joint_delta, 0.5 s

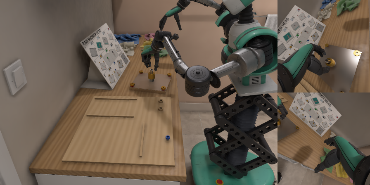R joints 75 99 -35 131 -88 80 -143, 400 -328 239, 0 0 -100, 100 0 0, 96, tips 15 -12 123, 21 106 124, 4 106 125, -13 107 122, -28 104 102. L joints 82 31 -66 106 66 -73 21, 504 -24 107, 0 0 -100, -66 76 0, 45, tips 15 -17 125, 24 -77 126, 7 -77 126, -10 -40 66, -21 -39 59. Torso joints 212. Base. Camera 446 1185 625, 10 -87 -49, -100 -10 -3

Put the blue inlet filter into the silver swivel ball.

R499501499500500498500500 L495614544576552485488484t500488498i500509499m499509498r500500498l500500499
